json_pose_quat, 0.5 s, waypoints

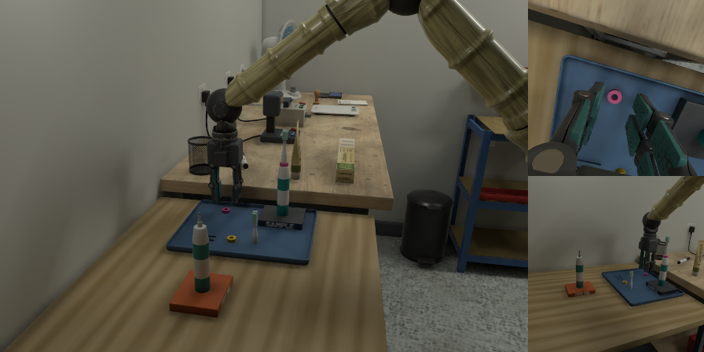R 804 -470 56, -1 0 -100, -96 27 1, 38. Camera 793 611 514, -7 -93 -35, -100 8 1
{"arm": {"position": [0.804, -0.470, 0.056], "rotation": [0.003, 0.605, -0.796, -0.002], "gripper": 0.038}}

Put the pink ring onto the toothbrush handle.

{"arm": {"position": [0.806, -0.471, 0.027], "gripper": 0.029}}
